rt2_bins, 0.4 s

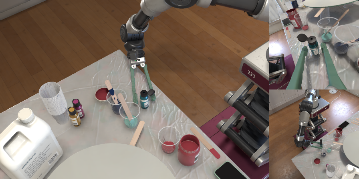R 486 -263 44, 35 74 -57, 91 -42 1, 50. Camera 878 322 1003, -32 -53 -79, -81 58 -6

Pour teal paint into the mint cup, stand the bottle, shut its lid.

0 130 132 125 128 128 128 121
